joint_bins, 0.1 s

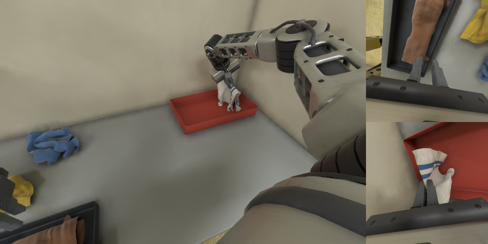R joints 98 52 -121 53 -103 80 -160, 500 -591 134, -11 -52 -85, 26 81 -53, 3. L joints 72 47 -74 115 80 -97 -33, 392 176 131, 0 0 -100, 99 -14 0, 21. Torso joints 416. Base. Head -35 43. Camera 108 -48 494, 60 -42 -68, -58 -81 0

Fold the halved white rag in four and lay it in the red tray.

126 125 128 129 128 128 132 10 128 128 128 128 128 128 128 49 128 128 128 128 128 128
